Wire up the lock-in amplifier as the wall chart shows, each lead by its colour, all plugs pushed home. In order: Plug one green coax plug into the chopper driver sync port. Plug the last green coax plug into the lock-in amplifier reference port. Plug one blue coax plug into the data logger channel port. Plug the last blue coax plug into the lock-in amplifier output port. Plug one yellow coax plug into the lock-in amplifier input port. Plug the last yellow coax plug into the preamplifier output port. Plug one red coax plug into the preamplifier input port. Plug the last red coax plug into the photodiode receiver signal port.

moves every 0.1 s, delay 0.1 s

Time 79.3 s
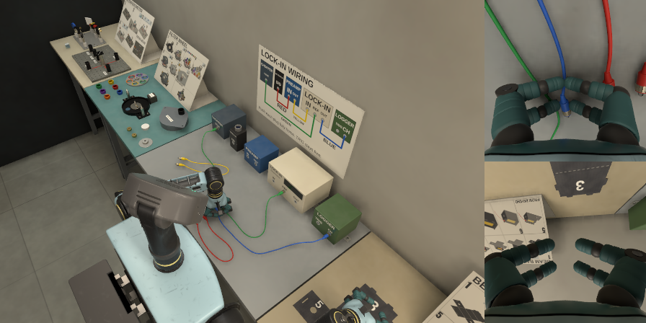C546 R597753349571557540451500587024t519480609i519520609m481519609r481480609e547700254 L477803466500600500403500474000t519506609i519492609m481486609r481512609e404749441

L499478499i500505497m500504498r500496498
L499479499
L499484499
hold
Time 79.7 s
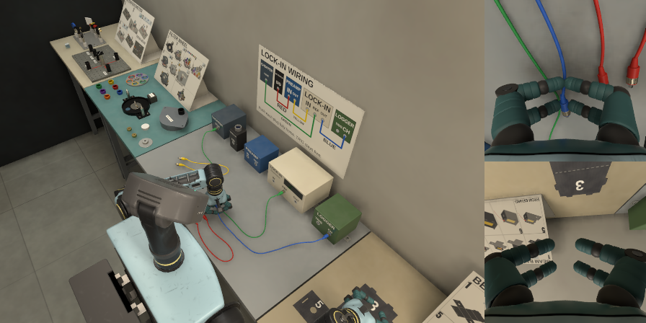C546 R597753349572557540451500587024t519480609i519520609m481519609r481480609e547700253 L477797466500600500403500474000t519506609i519492609m481487609r481511609e404748442

hold
L499498500
hold
hold
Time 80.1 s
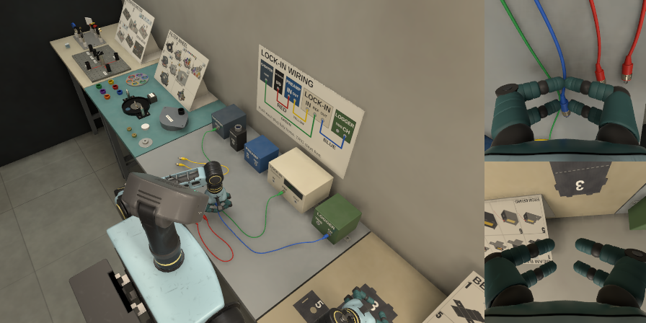C546 R597753349572557540451500587024t519480609i519520609m481519609r481480609e547700253 L477795466500600500404500474000t519506609i519492609m481487609r481511609e404748442

hold
L499496499
L499492499
L500484499500501500500
L503479499500503500500e503492510
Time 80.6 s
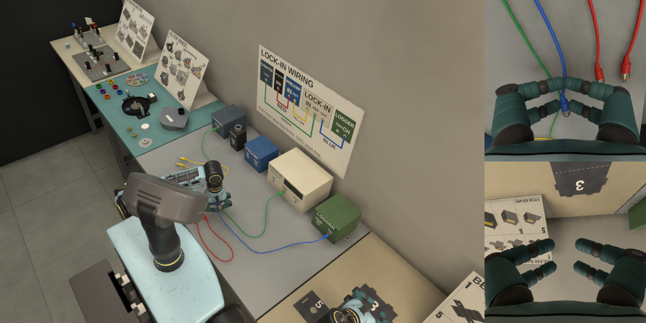C546 R597753349572557540451500587024t519480609i519520609m481519609r481480609e547700253 L477792466500600500403500474000t519506609i519492609m481487609r481511609e404747443

L513480497500509500500e510490516
L525486495500516500500e522493517
L541492492499527500500
L556496490499536500500
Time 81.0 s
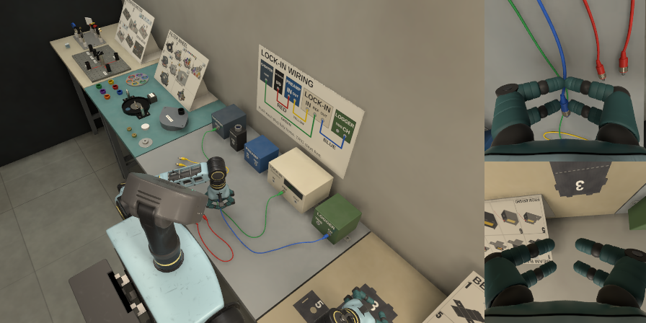C546 R597753349572557540451500587024t519480609i519520609m481519609r481480609e547700253 L483789465500600500401500488000t519506609i519492609m481487609r481511609e410745448

L567497489500543500500
L573498489500547499500
L575497489500549499500
L577497489501550499500
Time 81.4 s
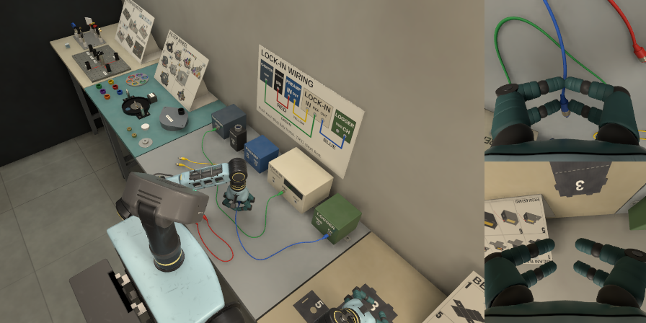C546 R597753349572557540451500587024t519480609i519520609m481519609r481480609e547700253 L504788462499600499406499534000t519506609i519492609m481487609r481511609e430747451

L577497490501550498500
L576498491501549498500
L569501494501543498500
L560505497501536499500
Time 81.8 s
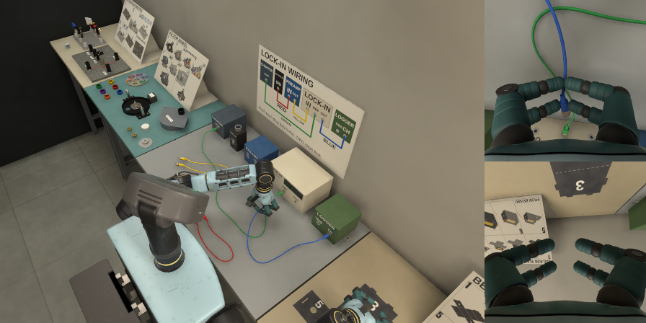C546 R597753349572557540451500587024t519480609i519520609m481519609r481480609e547700253 L528788460499600499435500576000t519506609i519492609m481487609r481511609e453742450

L546511502501524499500
L532515505501515499500
L520515506
L511512505
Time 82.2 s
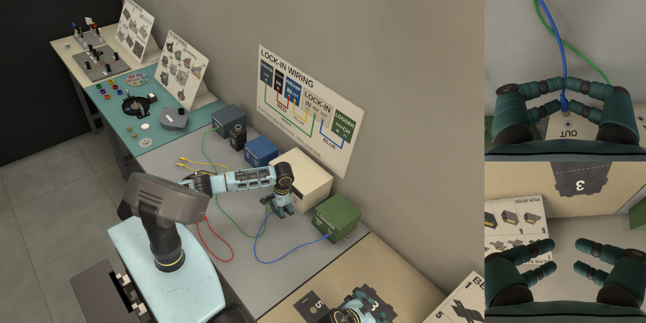C546 R597753348571557540451500587024t519480609i519520609m481519609r481480609e547700253 L540792461499600499453500588000t519506609i519492609m481487609r481511609e466737446

L505508503
hold
hold
L499500500500500499500
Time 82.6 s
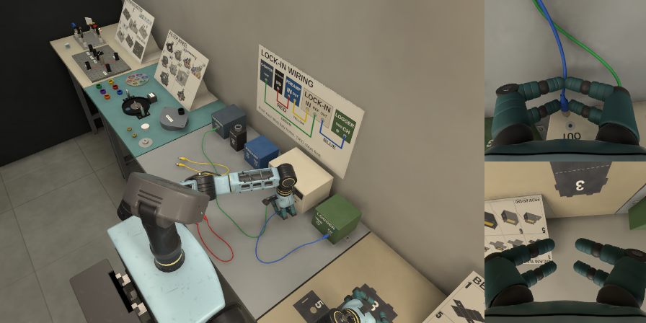C546 R597753348571557540451500587024t519480609i519520609m481519609r481480609e547700253 L542794462499600500454500589000t519506609i519492609m481487609r481511609e467737445

hold
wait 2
L500500502
L502500504
L506500507
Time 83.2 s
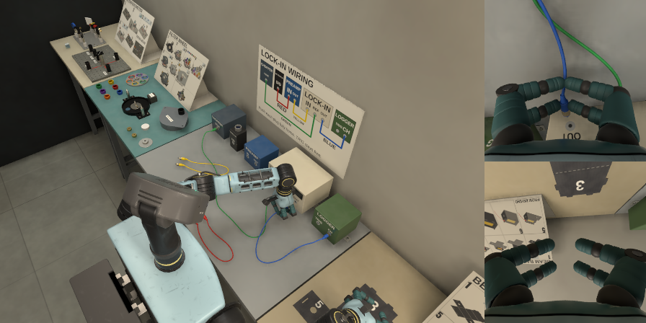C546 R597753348571557540451500587024t519480609i519520609m481519609r481480609e547700253 L542794463500600500454500589000t519506609i519492609m481487609r481511609e468737445

L509500509
L509500509
L507500507
L506500506
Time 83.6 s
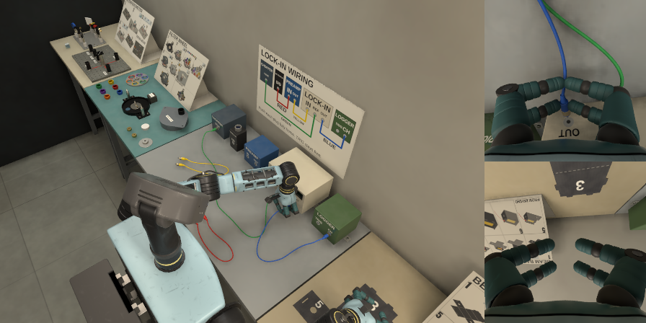C546 R597753348571557540451500587024t519480609i519520609m481519609r481480609e547700253 L545794465500600499453500589000t519506609i519492609m481487609r481511609e472734443

L505499505
L504499504
L503499503
L502499502
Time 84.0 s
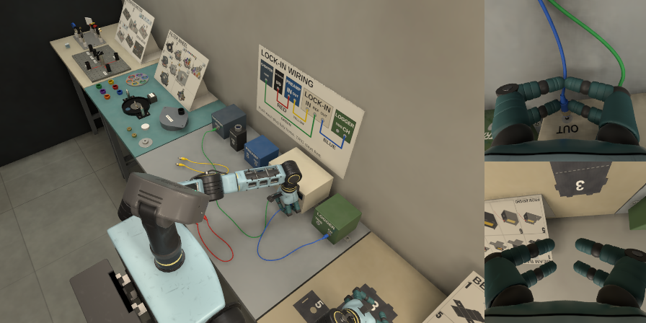C546 R597753348571557540451500587024t519480609i519520609m481519609r481480609e547700253 L547794467500600500454500589000t519506609i519492609m481487609r481511609e475732442

hold
hold
hold
hold
Lt500496497i500506496m500506497r500495497
